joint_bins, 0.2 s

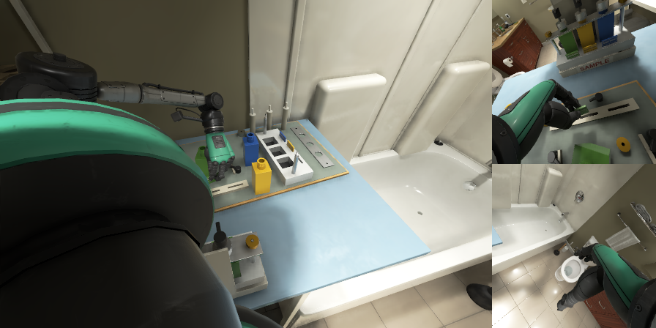R joints 97 73 -43 94 82 -106 16, 423 -420 512, 0 0 -100, 100 0 0, 96, tips 15 -12 123, 21 106 124, 4 106 125, -13 107 122, -28 104 102. L joints 9 95 -33 90 126 -87 -107, 260 471 99, -22 8 -97, 21 98 4, 0, tips 15 -39 123, 22 -52 126, 5 -53 124, -10 -42 57, -22 -42 51. Torso joints 355. Base. Head 50 42. Camera 68 64 558, 46 57 -69, 76 -65 -2

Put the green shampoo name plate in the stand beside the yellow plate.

128 128 128 128 128 128 128 255 128 128 128 128 128 128 128 128 128 128 128 128 128 128 128 137 125 140 128 130 130 163 0 128 128 128 128 128 128 128 128 128 128 127 127 128 128 128 128 128 128 128 128 128
